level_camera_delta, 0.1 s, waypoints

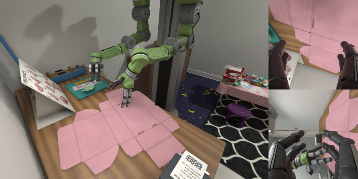R -240 317 648, 17 11 -98, -10 99 10, 40, tips 18 -28 147, 18 28 147, -18 28 147, -18 -28 147. L -97 407 570, -49 87 -1, 59 32 -75, 126, tips 18 74 147, 18 -74 147, -18 -74 147, -18 74 147. Base. Camera 1287, 0 54 84, 100 1 0

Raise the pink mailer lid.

R525505510507476509499t500500500i500500500m500500500r500500500 L560510510500515466500 B500500500
